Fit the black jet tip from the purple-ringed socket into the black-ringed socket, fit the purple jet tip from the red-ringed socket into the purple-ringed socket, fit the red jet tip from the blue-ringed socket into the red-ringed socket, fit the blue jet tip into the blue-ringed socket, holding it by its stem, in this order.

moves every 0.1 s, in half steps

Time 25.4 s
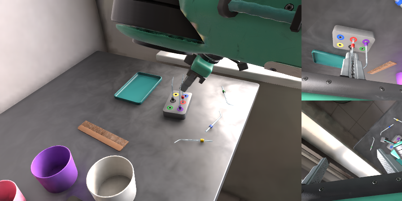C538 R595527382500600500406500465110e687484381 L519602389454587516467500405003e509513304

L502508498
L502506498
L502508498
L502508500
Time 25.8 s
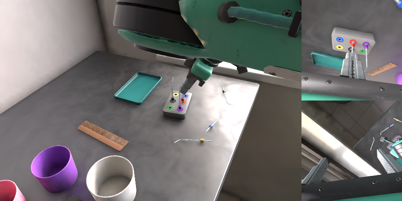C538 R595527382500600500406500465110e687484381 L519604389454587517467501405003e509514304

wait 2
L502502498
hold
L502498500
hold
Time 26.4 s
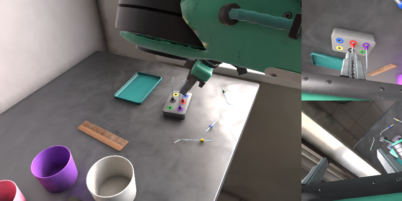C538 R595527382500600500406500465110e687484381 L519605389453587517467500405003e509515304

hold
L502498498
L502498498500500500514
hold
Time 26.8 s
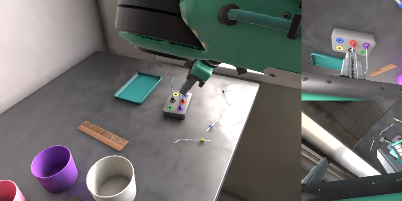C538 R595527382500600500406500465110e687484381 L519605389454587516467500405014e509515304

hold
hold
L504496498
L508488496
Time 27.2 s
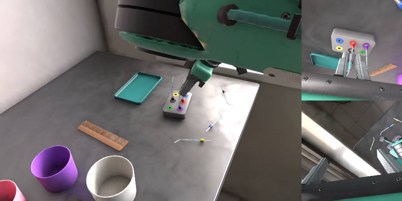C538 R595527382500600500406500465110e687484381 L519604389454587516467500405017e509515304

L514478493
L522458491
L530442489
L532444487494506502500e506472506
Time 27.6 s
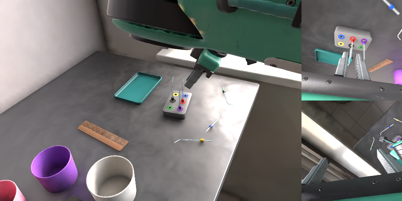C538 R595527382500600500406500465110e687484381 L524595387454587516467500406017e509511303

L530460487484514507507e515470515
L526486487470524509500
L520506487458534512500
L518518487452538510500
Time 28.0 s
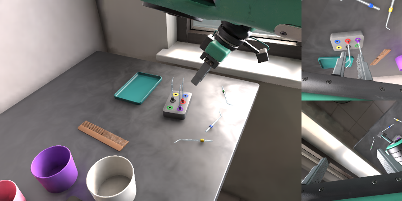C538 R595527382500600500406500465110e687484381 L528594384450586506449476418024e512506307

L517520485450540508500
L517520485450540506500
L519520485450538504500
L519520485448538502500e542510542
